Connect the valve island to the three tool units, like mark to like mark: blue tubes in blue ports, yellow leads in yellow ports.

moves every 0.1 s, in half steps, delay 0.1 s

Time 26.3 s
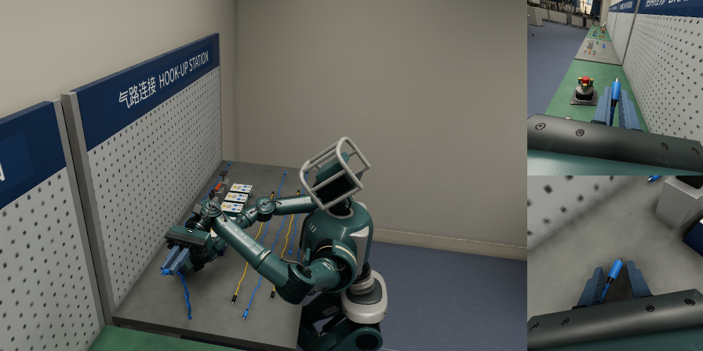C526 R424770584445571544563500578036e505714611 L447654441465517408407500536012e525678459

hold
hold
R500502500
R500506500
hold
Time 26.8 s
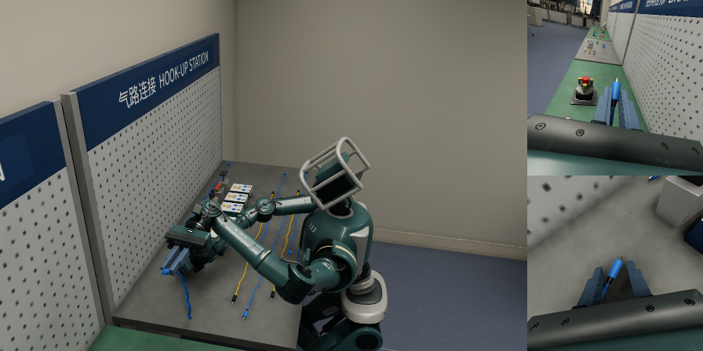C526 R424771584445571544563500578035e505714611 L447654441465517408407500536012e525678459

hold
hold
R500504500500500500464
hold
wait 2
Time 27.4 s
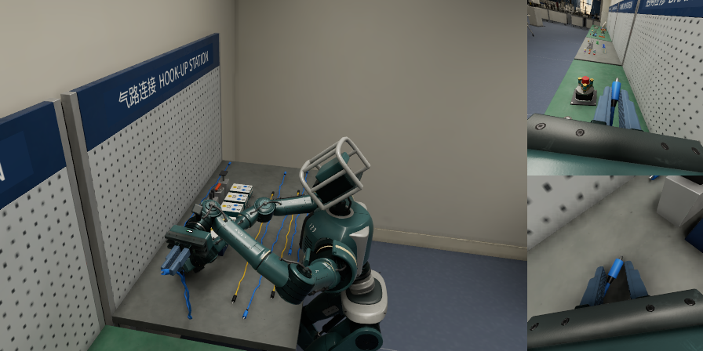C526 R424771583444570544563501578021e505714611 L447654441465517408407500536012e525678459

hold
hold
hold
hold
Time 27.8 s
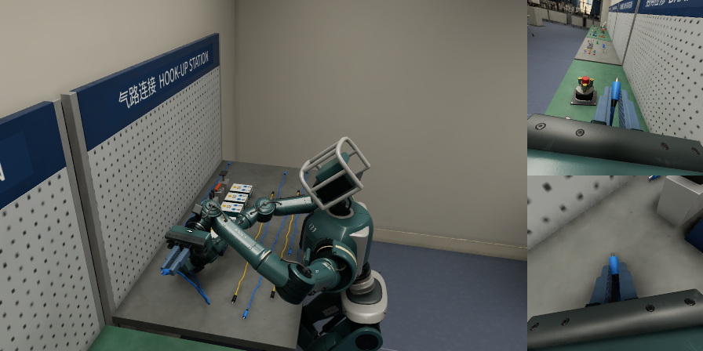C526 R424771583445570544563501578012e505714611 L447654441465517408407500536012e525678459

hold
hold
hold
hold
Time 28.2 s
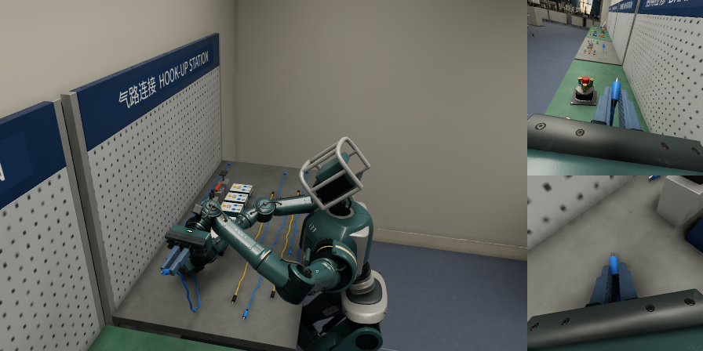C526 R424771583445570544563501578012e505714611 L447654441465517408407500536012e525678459

hold
R504476513500502498500 L499512510504500499500
R511446526498504498500 L497526520508500497500
R519422539496508497500 L496538532513500496500
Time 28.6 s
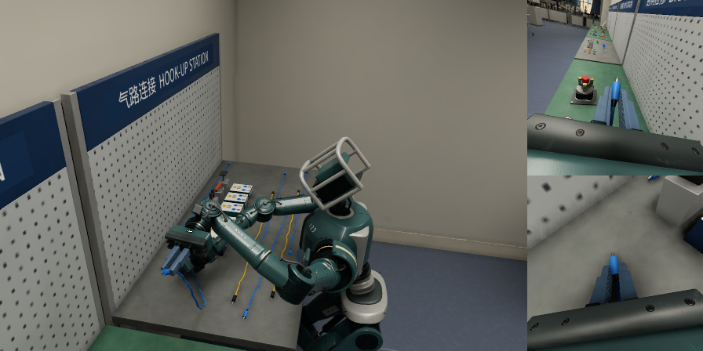C526 R424770584445571545563500577012e505713612 L447655442465518408407500536012e525678459

R531416544496512497500e499432556 L495548538515500494500
R542418548496514497500e506430563 L495554540517500494500
R556424552496516497500e509434568 L495556542517500494500
R565434555495518495500e513444570 L494554544517500492500
